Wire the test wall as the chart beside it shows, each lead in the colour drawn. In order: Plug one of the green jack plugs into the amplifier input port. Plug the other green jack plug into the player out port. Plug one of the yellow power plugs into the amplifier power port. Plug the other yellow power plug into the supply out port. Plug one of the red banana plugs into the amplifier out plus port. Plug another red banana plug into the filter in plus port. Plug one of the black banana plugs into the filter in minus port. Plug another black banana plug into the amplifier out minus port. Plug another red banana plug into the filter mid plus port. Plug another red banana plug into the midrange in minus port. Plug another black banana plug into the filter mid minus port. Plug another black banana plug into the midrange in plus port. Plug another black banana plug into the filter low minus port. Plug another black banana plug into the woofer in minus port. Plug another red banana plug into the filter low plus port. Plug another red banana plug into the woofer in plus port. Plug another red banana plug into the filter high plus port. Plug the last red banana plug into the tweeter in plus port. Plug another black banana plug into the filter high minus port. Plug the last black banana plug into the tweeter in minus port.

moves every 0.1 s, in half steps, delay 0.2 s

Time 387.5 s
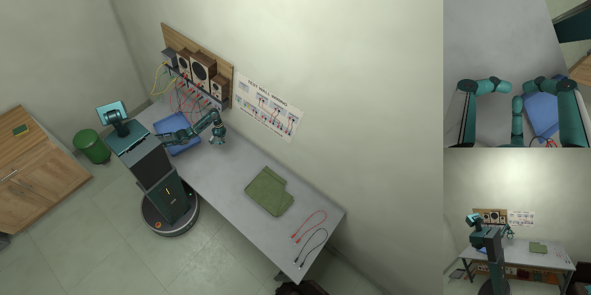C559 R487862471467591475409476533021t500481636i516509636m483510637e435831466

R498536452486512510500
R500520474492506504500
hold
hold
hold
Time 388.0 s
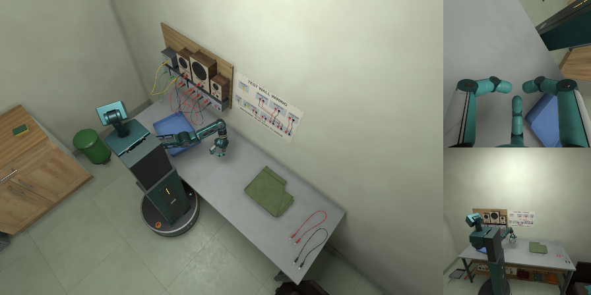C559 R487873457453582468417472548021t500481636i516509636m483510637e438830460

hold
hold
R500498500
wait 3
B499500500
B495500500
B488500500
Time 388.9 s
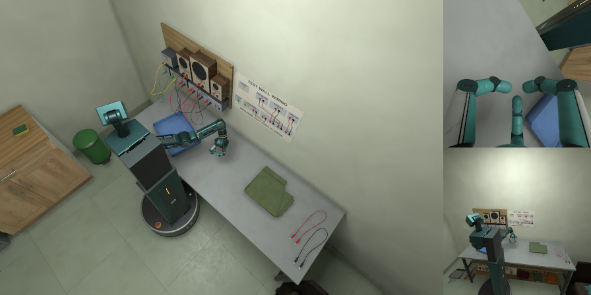C559 R487872457454583468417472548021t500481636i516509636m483510637e438830461

B482500500
R504502496 B476500500
B470500499
B464500499
B459500499
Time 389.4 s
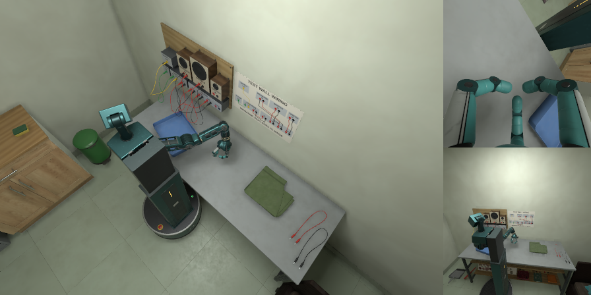C559 R493872451454583467417472548021t500481636i516509636m483510637e443830456

B454500500
B448500500
B444500500
B440500499
B437500499
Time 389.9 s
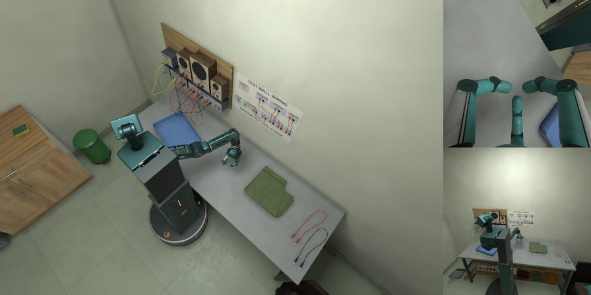C559 R511872435454583468417472548021t500481636i516509636m483510637e460829440

B433500499
B431500499
B429500499
B426500499
B425500499
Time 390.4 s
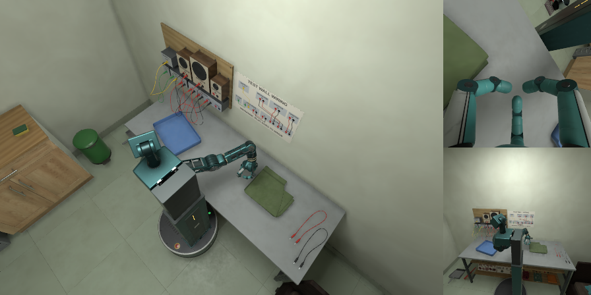C559 R536872410454583468417472548021t500481636i516509636m483510637e485829416

B425500499
B425500499
B425500499
B426500499
B427500500
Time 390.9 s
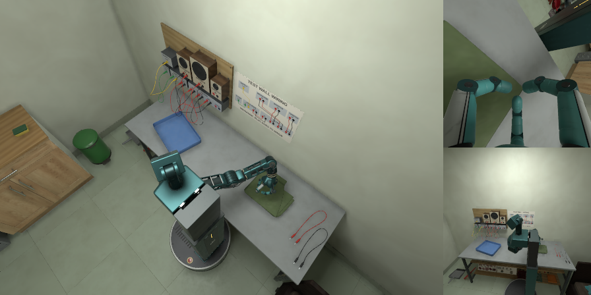C559 R565872382453583468417472548021t500481636i516509636m483510637e513829389

B429500500
B431500499
B435500499
B438500499
B442500499
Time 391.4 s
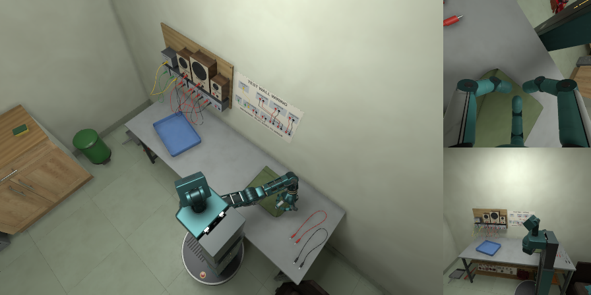C559 R593872355453583468417472549021t500481636i516509636m483510637e541829362

B446500499
B450500500
B455500500
B461500500
B467500500
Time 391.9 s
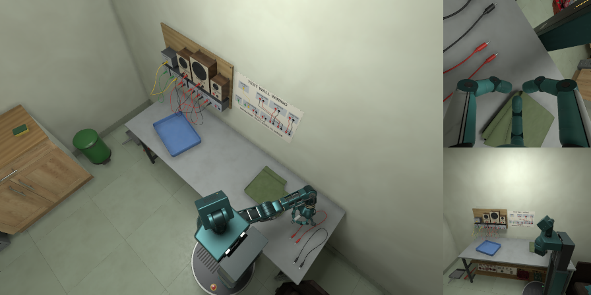C559 R614872335453583468417472549021t500481636i516509636m483510637e563829341

B472500500
R498498502 B478500500
B484500499
B490500500
hold
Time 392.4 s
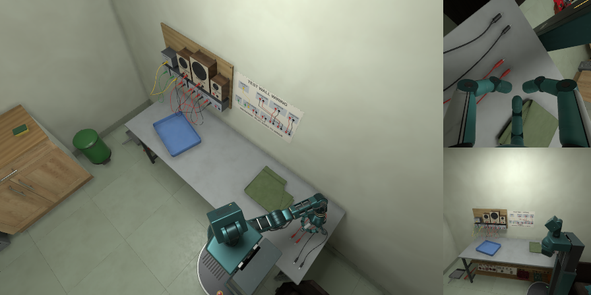C559 R625872324453583468417472549021t500481636i516509636m483510637e575829329

hold
R498502502
R498518504
R498540506502498498500
R496564508502494496500
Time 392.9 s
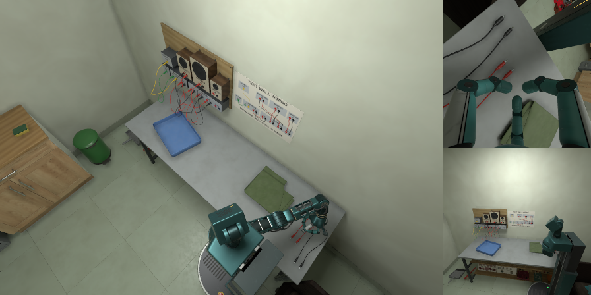C559 R626873323453583468417472549021t500481636i516509636m483510637e577829327

R494578512502494496500
R492572512504494496500
R494556508504496496500
R496532504
hold
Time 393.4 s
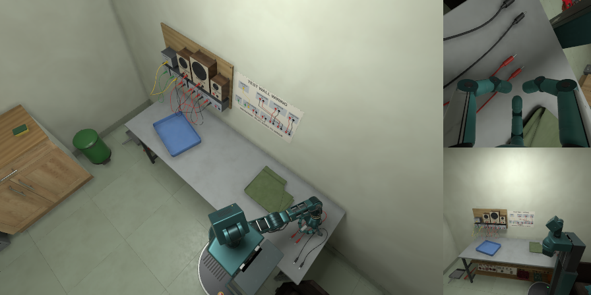C559 R625890326457584468414473544021t500481636i516509636m483510637e573837327

R502500500
R500500500
R500500500
hold
R498506498
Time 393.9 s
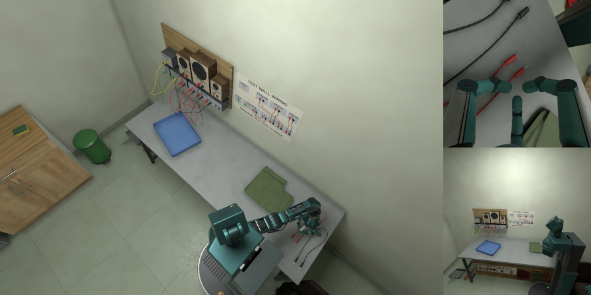C559 R624892326458585468414474544021t500481636i516509636m483510637e572839327

R492518494500498500500
R488528492
R484534490500498500500
R484534490
R484534488
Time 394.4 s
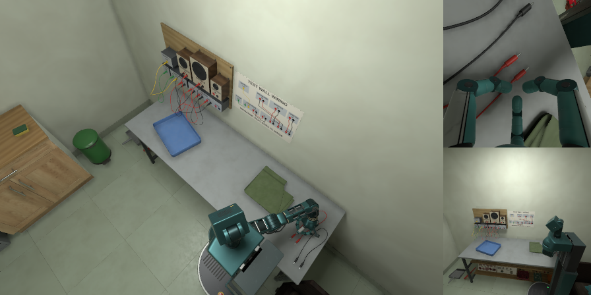C559 R623897325458585468414474543021t500481636i516509636m483510637e571842327

R486528490
R488522492
R492516494
R496512494
hold
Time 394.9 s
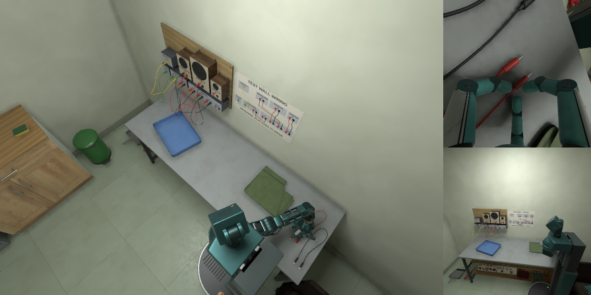C559 R619904322458585468414474543021t500481636i516509636m483510637e567849324

R498502498t500499500
hold
hold
Rt500499501
R500502500t500504501i496498500m505497500
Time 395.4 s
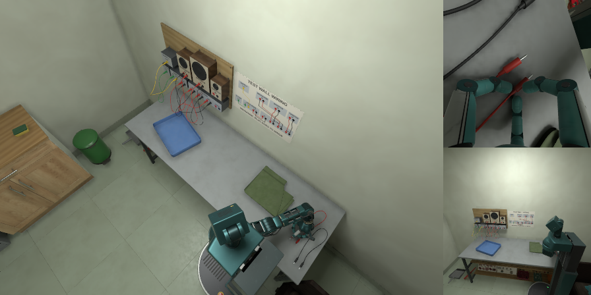C559 R619905322459585468413474543021t500481636i516509636m483510637e566850324

R500504500500500502500
Rt500505500i496498500
R498504500t500505500i496498500m505497500
R496506500t500504500i496498500m505497500
R498506500t500504500i496498500m505497500
R498506500t500500499i499500500m501499499
